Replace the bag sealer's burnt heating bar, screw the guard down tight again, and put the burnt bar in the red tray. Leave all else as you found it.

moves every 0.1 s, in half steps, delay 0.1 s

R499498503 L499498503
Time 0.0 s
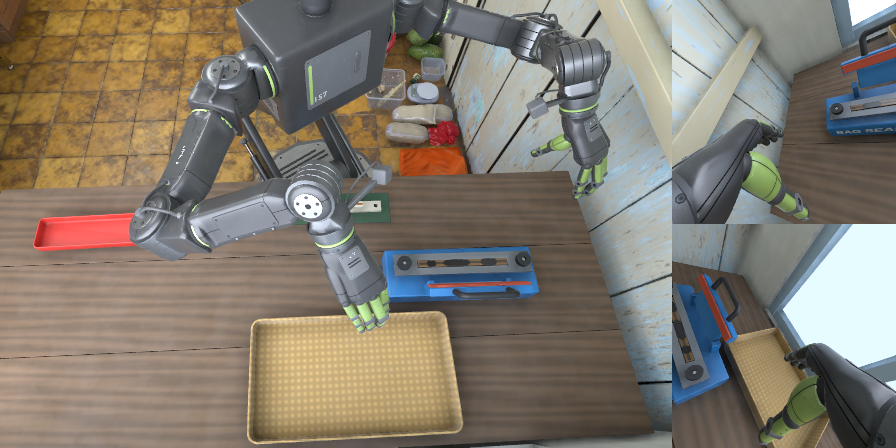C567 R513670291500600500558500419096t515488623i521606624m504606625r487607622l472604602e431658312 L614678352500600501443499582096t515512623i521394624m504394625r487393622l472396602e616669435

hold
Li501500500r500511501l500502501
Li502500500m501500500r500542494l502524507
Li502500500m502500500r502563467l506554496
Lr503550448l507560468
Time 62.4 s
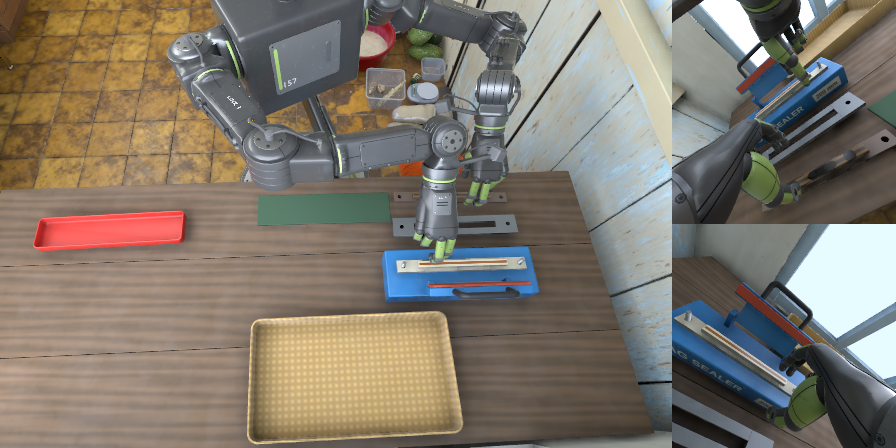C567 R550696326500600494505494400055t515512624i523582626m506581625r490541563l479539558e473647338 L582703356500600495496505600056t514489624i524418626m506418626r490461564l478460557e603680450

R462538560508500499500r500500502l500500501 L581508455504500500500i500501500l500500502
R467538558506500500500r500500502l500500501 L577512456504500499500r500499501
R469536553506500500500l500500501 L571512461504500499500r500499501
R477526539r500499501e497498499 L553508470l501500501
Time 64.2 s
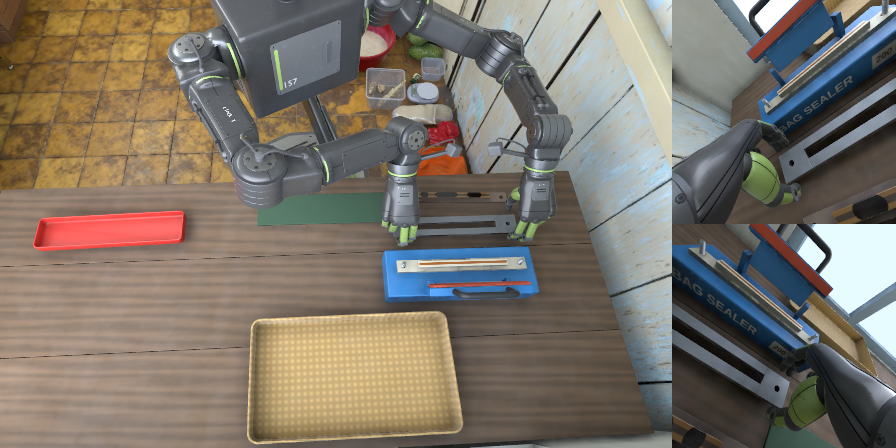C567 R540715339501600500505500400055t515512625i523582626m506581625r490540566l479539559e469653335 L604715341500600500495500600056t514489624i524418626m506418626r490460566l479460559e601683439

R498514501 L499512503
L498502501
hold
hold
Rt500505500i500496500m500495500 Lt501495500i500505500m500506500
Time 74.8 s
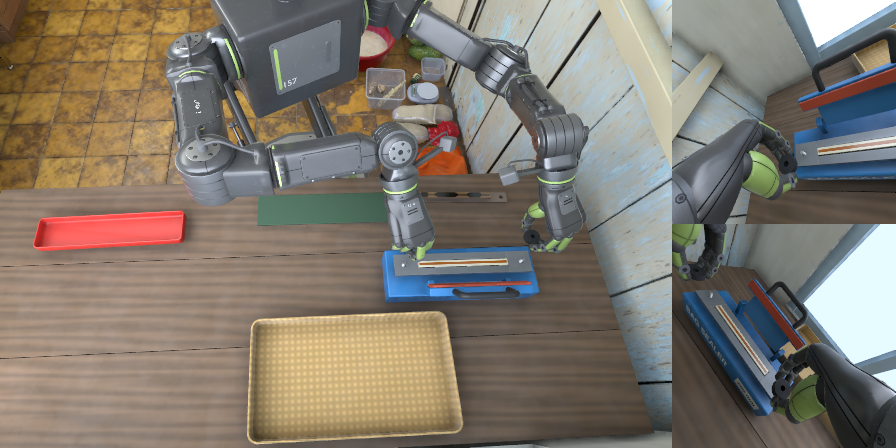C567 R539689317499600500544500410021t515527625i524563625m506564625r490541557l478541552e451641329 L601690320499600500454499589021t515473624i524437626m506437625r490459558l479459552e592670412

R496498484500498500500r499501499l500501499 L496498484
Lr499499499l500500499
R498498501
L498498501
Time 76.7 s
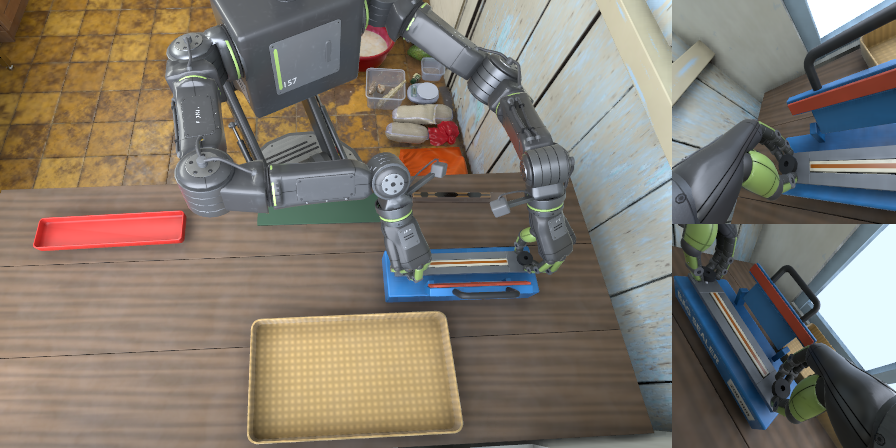C567 R539700313500600500547501412021t515527625i524562625m506564625r490542556l478542551e450647328 L601700314500600500451500587021t515474625i524437626m506437625r490458556l478458551e589673409

hold
hold
R498502501500500500500
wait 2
R499500503500508500500 L498502501500506500500
R499500503500520500500 L498502501500520500500
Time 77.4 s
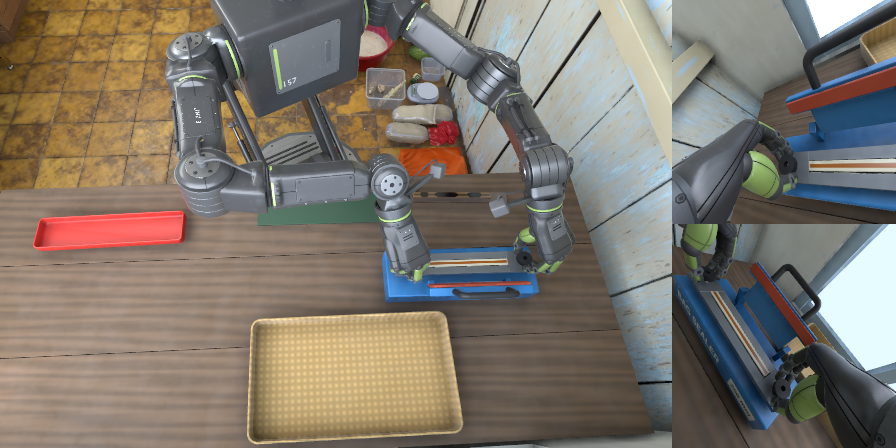C567 R539700313500600500547500412021t515527625i524562625m506564625r490542556l478542551e450647328 L601700314500600500451500587021t515474624i524438626m506438625r490457556l478458551e589673409

R499502503500548500500 L498502501502550499500e509492512
R499502503500576500500 L498502501502576499500
R499502503500586500500 L501502502500584500500
R499502503500580500500 L501502502500578500500
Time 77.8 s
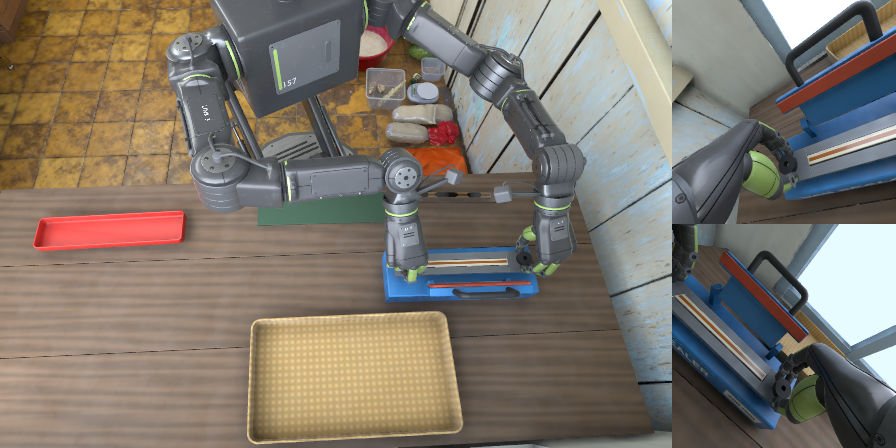C567 R539700312500600500516500401021t513527624i524562625m506564625r490542556l478542551e458647330 L601700314500600501482500598021t516474624i524437626m506438625r490457556l478458551e590672410

R500502504501572502500 L501502502500572500500
R500502504503566501500 L501502502500568500500
R500502504502542499500t505521494r500501500 L499502503499544498500
R498502505500518500500 L499502503499518498500t499478493i497514495m500507497
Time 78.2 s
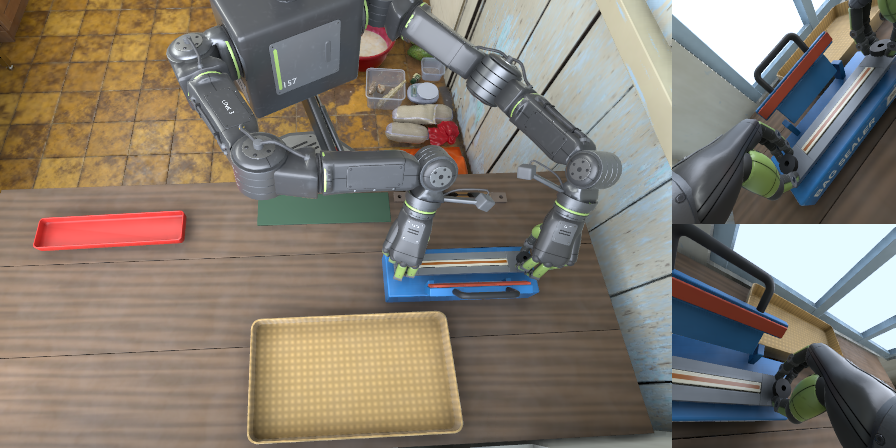C567 R539700312500600500462500407021t513528624i524563625m506565625r490542556l478542551e471648337 L601700314499600500535500594021t518474624i525437626m506439625r490457556l478458551e585667403

hold
hold
R498498501500500500500 L499498503500500500500t498478493
hold
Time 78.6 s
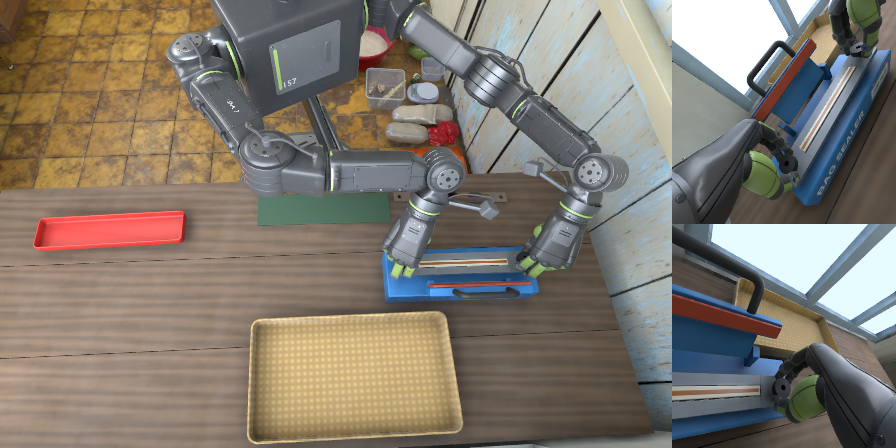C567 R539700312500600499455499411021t515528624i524563625m506565625r490543556l478542551e473648338 L601700314500600500543500590021t518474624i524437626m506438625r490457556l478458551e583665401

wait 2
R498498501 L498498501
Ri498487496
hold
Lt498479494i498513496
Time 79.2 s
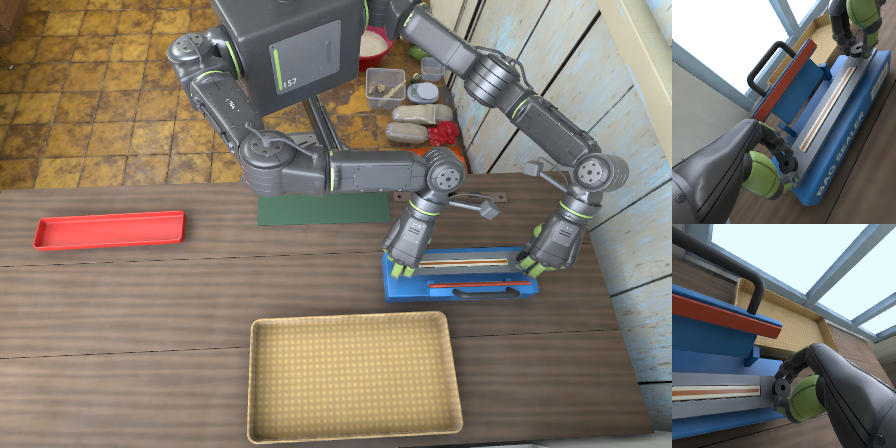C567 R539700312500600499455499411021t515528624i524563625m506565625r490543556l478542551e473648338 L601700314500600500542500591021t517474624i524437626m506438625r490457556l478458551e583665401

hold
R499500503t502511497i499494498m500494498 L499498503t499489497i499507498m500504498
R501502504t499500500i499500500m500500501 L501500502t501500500i499500500m500501500
R502502506502498499500t500498500i500502500m500502500 L501502502t501502500i500498500m500498500
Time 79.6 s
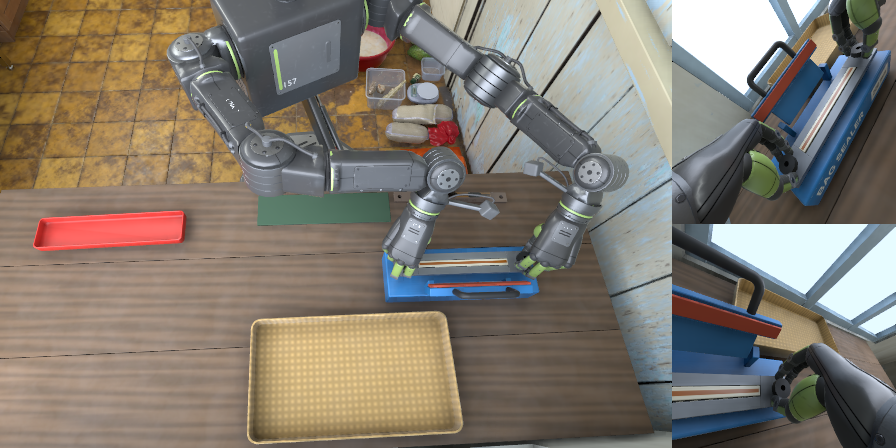C567 R539700312500600499455499411021t515527625i524563625m506565625r490543556l478542551e473648338 L601700314500600500542500591022t516474625i524437626m506438625r490457556l478458551e584665401

Rt500496500i500504500m500504500 L501502502t500504500i500496500m500496500
R499502503500480500500t501491499i500510499m500509499r500499502l500499501 L501502504502484499500t499509500i500488500m500488500r500501502l500501501
R498500501500448500500t500493500i500511500m500509500r500500504l501498505 L497498503500458500500t498507500i499488499r500500504l501503503
R494496500500424500500t500496500i499507500m501507500r500499503l500499503 L495496504500438500500t498502500i499493499m500493500r500501504l501502505
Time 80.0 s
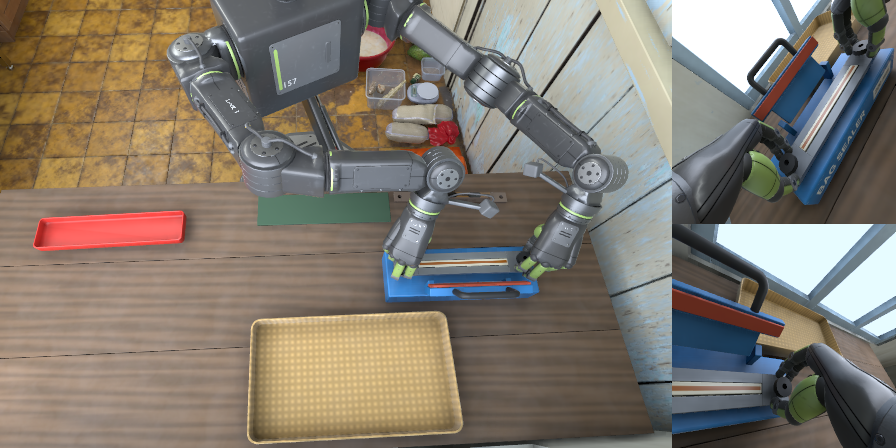C567 R539701313500600500461500408032t515523624i524569625m505571626r490543556l478542551e472648337 L601701314500600500538500592032t517479625i524431626m506432625r490457557l478459551e584667402

R491496499500410500500i500501500m501501500r500498506l501498505 L493496505500428500500i500500499r500503504
R490496497500408500500m501498500r500498505l500500503 L493496503498426501500i500502500r500502504
R495498498499440498500r500499505 L494496500498452501500r500501505l500500502
R498498501499478498500r500500502l500500502 L497496499500482500500
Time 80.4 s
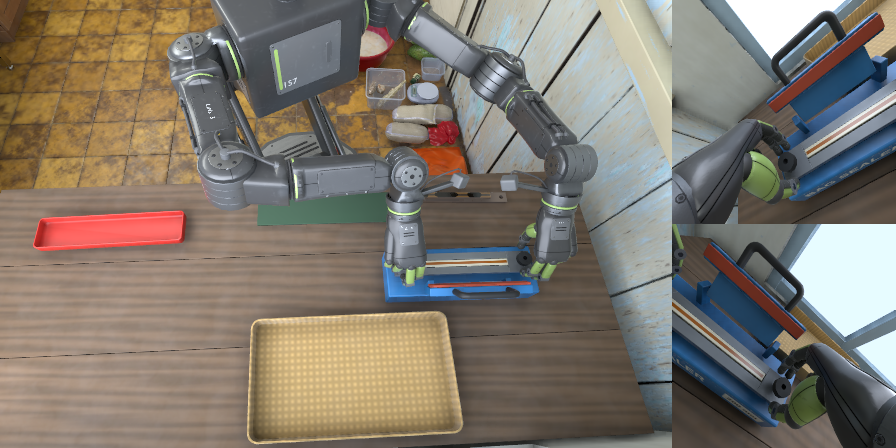C567 R538701313499600500522500403042t515519624i524575625m506576625r490540563l478540557e456646330 L601701315500600500489500599041t515481625i524425625m506425625r490460562l478461556e590673411

Rr500500502 Ll500500502
hold
Ll501500502
Rl501500501
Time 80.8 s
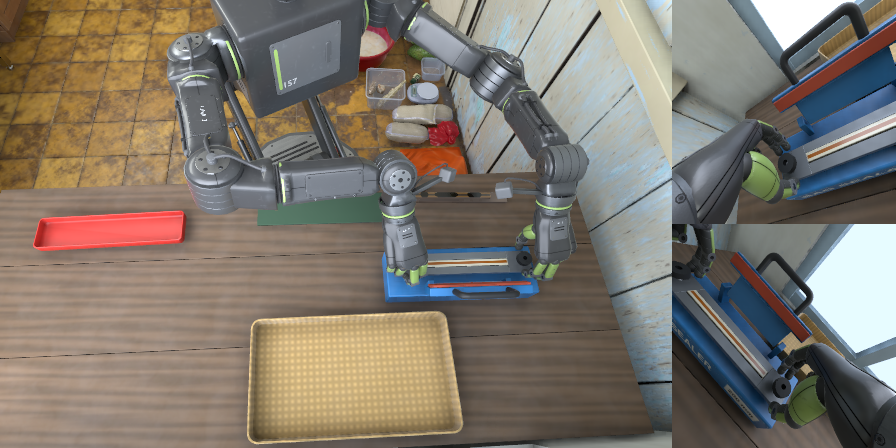C567 R538701313500600500532500405041t515519624i524575625m507574625r490540566l478540559e453646329 L601701314500600500481500598041t515481625i523426625m506425625r490460566l479461559e590673410

hold
Rl501499501
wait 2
L492500512490500497500
R498496501500498500500 L486500519481500497500
L481500516487500499500
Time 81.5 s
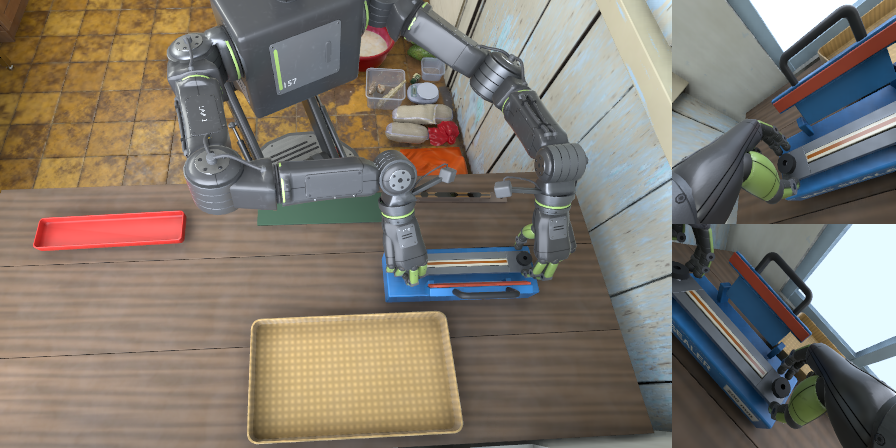C567 R538701312500600500531500405041t515519624i524575625m507574625r490540566l479539560e453646329 L600701315501600497482503598041t515481625i523426625m506425625r490460566l479461559e591674413

R499498503499500498500 L475498508
R490500508492502497500 L468498513m501503500
R482500514483502494500 L467500526m501505499
R477498511 L483498539m501507499
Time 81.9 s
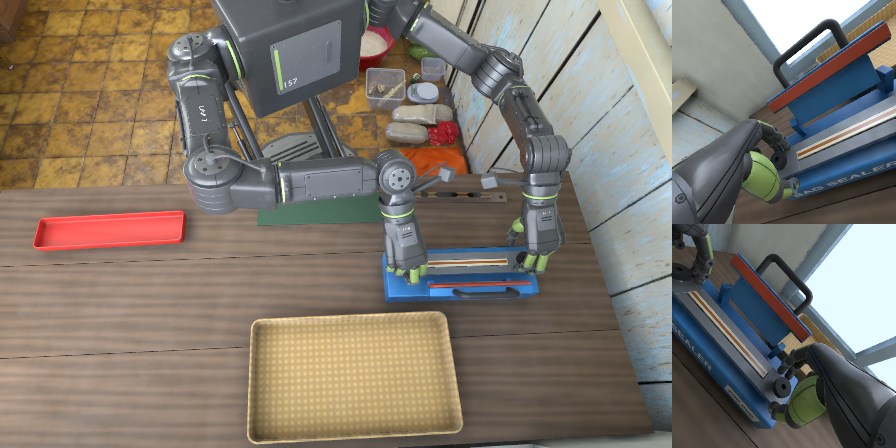C567 R538701313501600498532498405041t515519624i524575625m507574625r490540566l479539560e452646329 L596701317502600491481509598043t515481625i523426625m506420626r490460566l479461559e594678418

R474498506 L502498544m500510498e519500538
R471498509 L526500537m498511498
R473500524i499498500 L542500524m498510497
R484500536i499495500 L553502515m497506498
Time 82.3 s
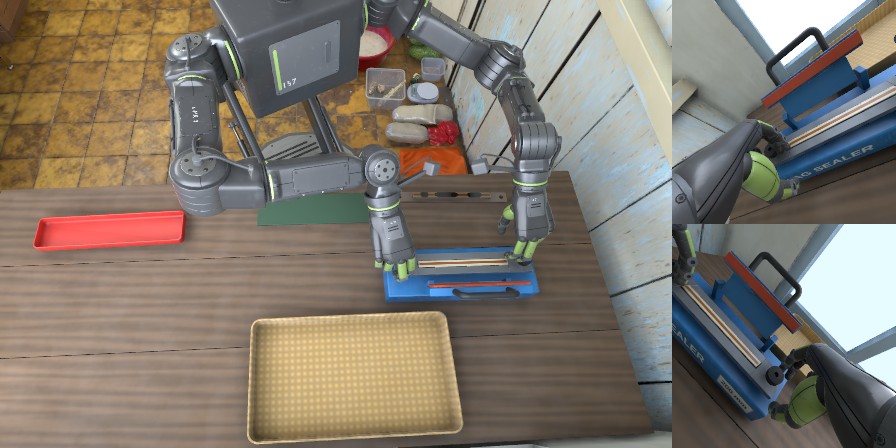C567 R532701314503600492531491405042t515519624i525578626m507574625r490540566l479539560e447646328 L593701324501600491483509598041t515481625i523426625m509426625r490460566l479461559e597679424

R502500542i499493500 L552504505m498498501
R520500539500498500500i500491499 L541506488m498496502
R537498533500496500500 L532504472i500494501m499495502
R551498525i503494499 L512504461i501490502m500495501
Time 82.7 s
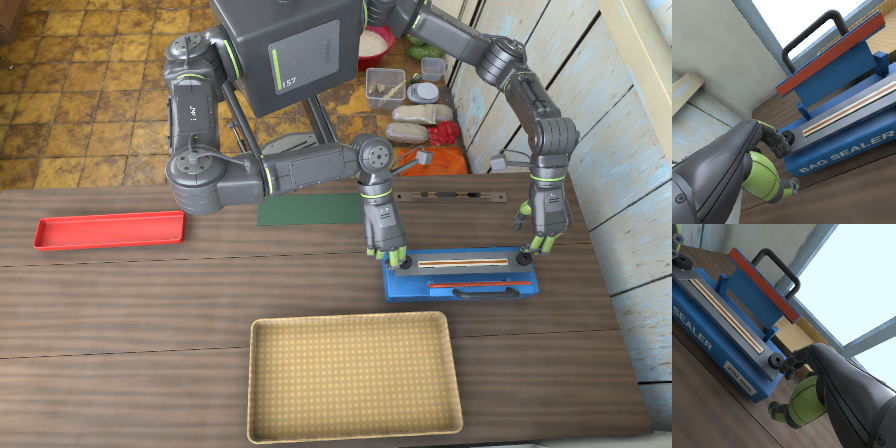C567 R530701321502600491529491405041t515519624i520576626m507574625r490540566l479539560e448645328 L603701325502600491482509598034t515481625i523434624m506430624r490460566l479461559e598678425

R547502509i502501500 L494504457i502485503
R545504493i502502501m501506502 L473504464i502484502
R532506472i501504501m501510503 L458502476i503487501
R510506460m501512503 L454500486
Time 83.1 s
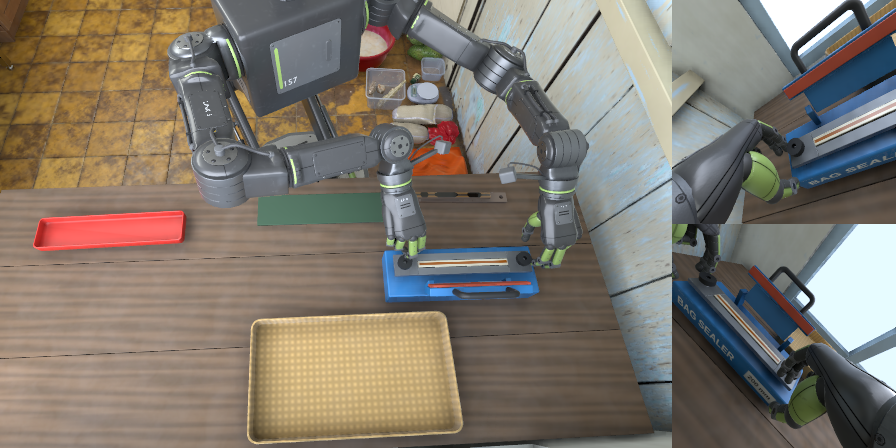C567 R540700324503600491531491406035t515519624i523571625m506566623r490540566l479539560e457645330 L605701319501600491481509598042t515481625i523423626m506426625r490460566l479461559e595676419

R491504456m501513503 L460496497i500502500
R475502465m500510502 L462496508i499506500m501501500
R466500479 L464498523i499506500
R463496489m499498500 L481498538m501506499
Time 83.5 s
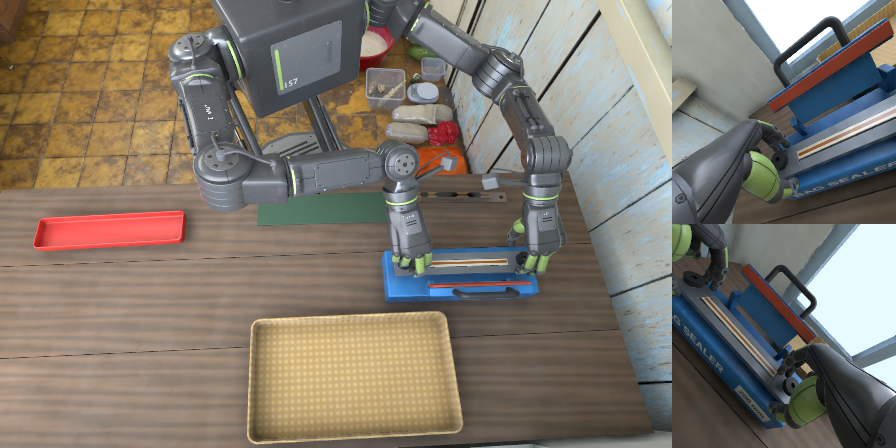C567 R540702316502600492532491406042t515519624i524574626m507579626r490540566l479539560e455646329 L596701317502600491481509598045t515481625i524421626m506421626r490460566l479461559e594678417

R465496494m499495499 L501498545i500502500
R465498505m499495499 L522500539m499508498
R469498519i499497499 L539500528m498509498
R481498533 L552500518m497508499
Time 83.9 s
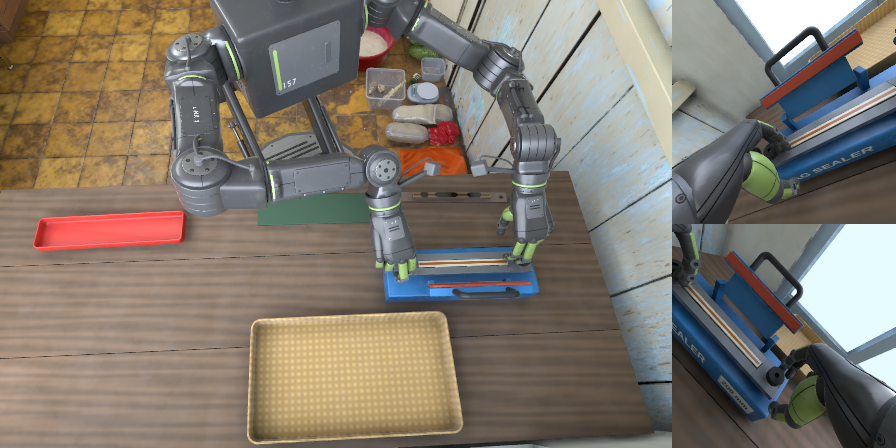C567 R533701314503600492531491405043t515519624i524577626m506576626r490540566l479539560e448646328 L593701323501600491483509598042t515481625i524425626m510423626r490460566l479461559e596679423

R499500541i499495499 L560502511m497502500
R519500538 L546506490m498497501
R536498531i501495500 L535504475m499496501
R546500523 L518504463i500491501m500496501
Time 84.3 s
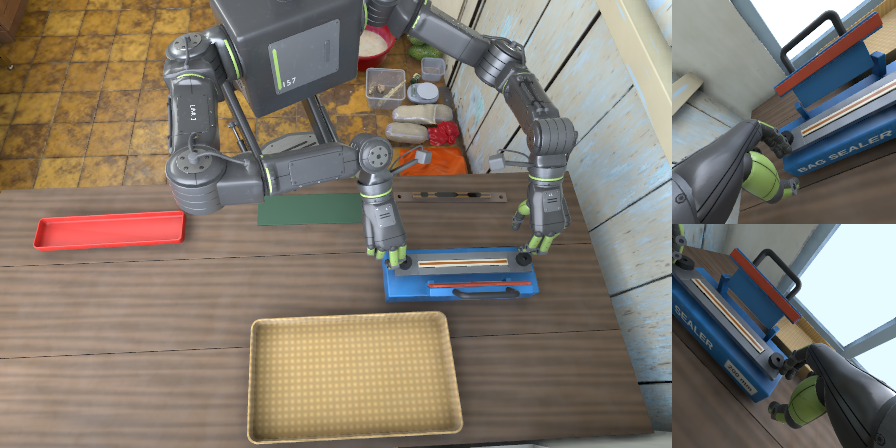C567 R531701322503600491531491405039t515519624i521570624m506575625r490540566l479539560e450645328 L603701325502600491482509598033t515481625i523435624m506430624r490460566l479461559e597678424

R544502508i503503501 L500504457i501487501m500496501
R543502494i502502500 L476504462i501485501e486490469
R533504474i501502500m502510503 L461502472i502486501m500499500
R514506460i500502500m502512503 L453500484
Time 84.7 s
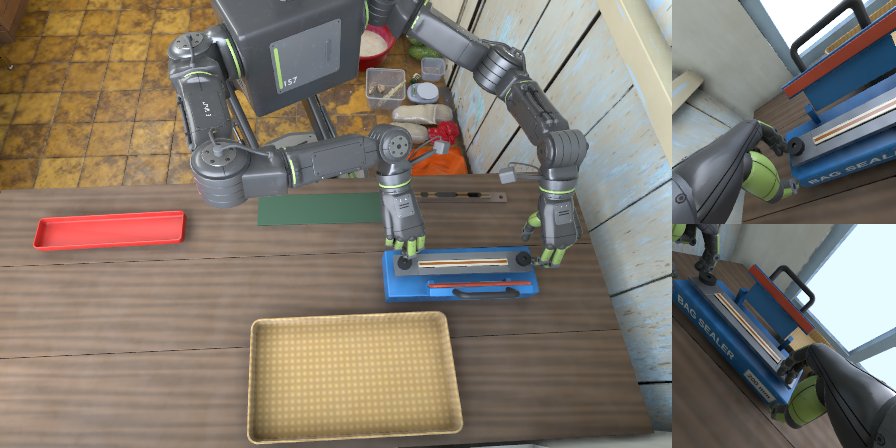C567 R540701324503600491531491406035t515519624i524572625m505566623r490540566l479539560e456645330 L605702319502600491481509598041t515481625i522425625m506426625r490460566l479461559e595677419

R495506455m501513503 L459496495i502500501
R479502463m500511502 L462496508i500505500
R466500475 L463498521i500506500
R464496486m499499500 L477498535i499505500m501505499
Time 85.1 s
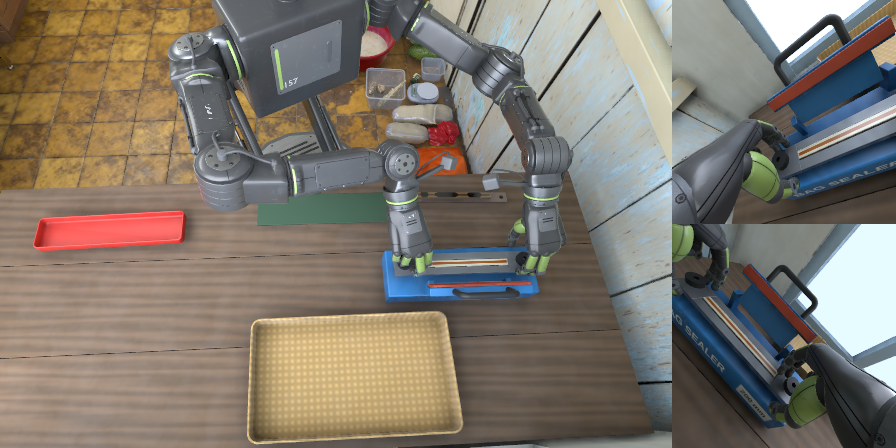C567 R541702316502600492532491406042t515519624i524574625m508579626r490540566l479539560e455646330 L596702317502600491481509598045t515481625i524421626m506421626r490460566l479461559e594677417

R467496492m499495499 L496498545m501507499
R467498504m499494499 L518498540i500501500m500509498
R466498518i499498500 L536500531m498509498
R476498531i499496500 L549500521m497508498
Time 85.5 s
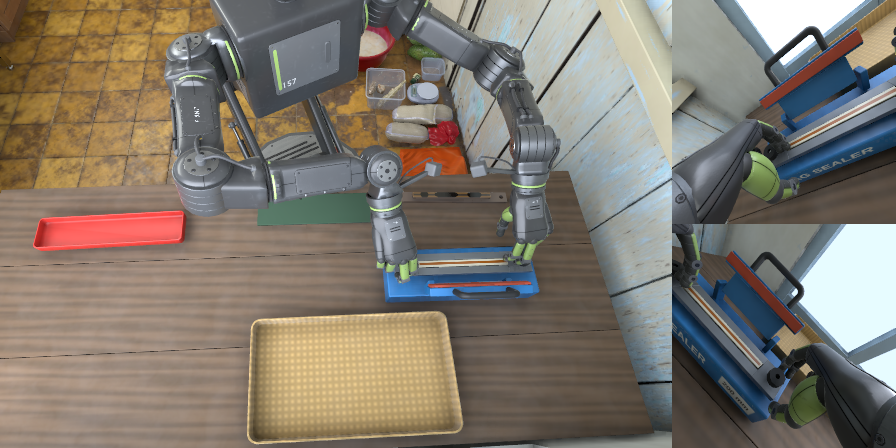C567 R533702314503600492532491406043t515519624i525578626m506576625r490540566l479539560e448646328 L593702323501600491483509598042t515481625i524425626m509423626r490460566l479461559e597679423

R494500539i499494499 L559502513m496503500
R517500538i500494499 L549506493m498497501
R533498534i501494499 L539504478m499496501
R546498529i503494500 L522504463i500492501m500496501
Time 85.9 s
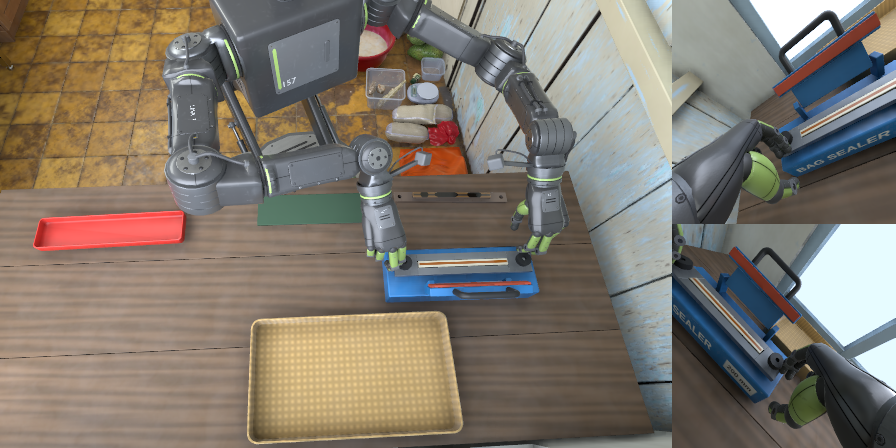C567 R530702320502600491530491405042t515519624i520576625m506574625r490540566l479539560e448645328 L602701326502600491482509598034t515481625i524433625m506430624r490460566l479461559e598678426

R546500514i503501501 L505504457i501487502m501497501
R544502498i501502501 L480504461i501485502
R536506477i500503500m502508502 L464502469i502485501m500499500
R518506463i500503500m502511503 L466498473509502501500i502492500m500499500
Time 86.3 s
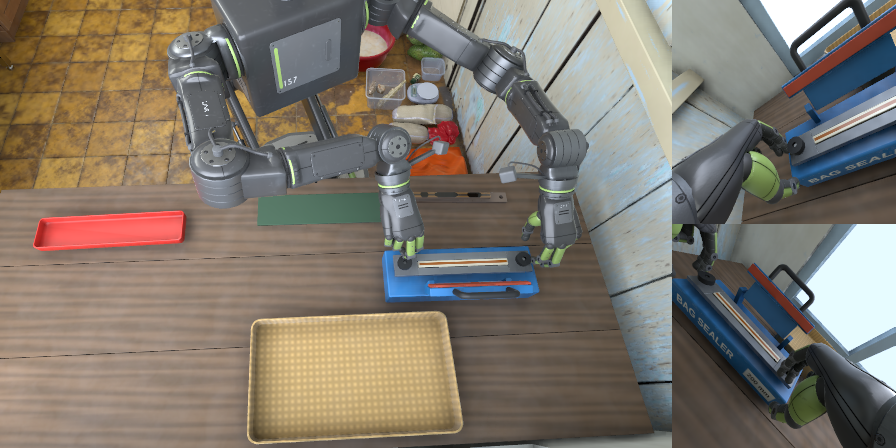C567 R541701324503600491532491406035t515519624i524572625m506566623r490540566l479539560e458645330 L604702318501600491481509598041t515481625i522423626m506426625r490460566l479461559e594677418

R498504458m501513504 L484494476518500502500i502499500
R480502461m500511503 L492494486513500501500i500505500
R470502469503502501500m499507502 Li500506500
R480498478510500503500m499500500 Li499505500
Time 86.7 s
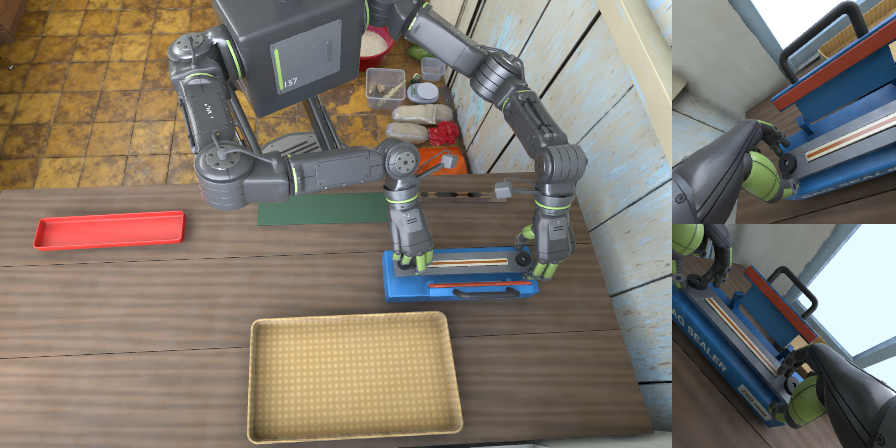C567 R541702317502600492532491406042t515519624i524574625m508579626r490540566l479539560e456646330 L601702314500600500481500598043t515481625i524420626m506426625r490460566l479461559e590673411

R493494481517500504500m499497499
R499496486m499495499
R498498494504500500500
hold
